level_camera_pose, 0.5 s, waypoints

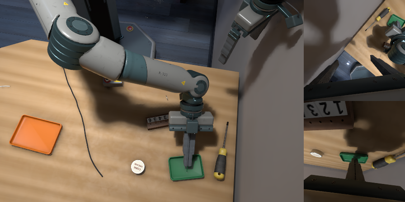R 119 795 122, -1 67 -74, 100 0 -1, 1. L 266 607 432, 0 100 0, -77 0 -63, 128. Camera 1625, 1 92 39, 100 -1 0
R530699281499567426600500499001 L566652358500600500423500437128

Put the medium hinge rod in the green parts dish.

R530699281499567426600500499022
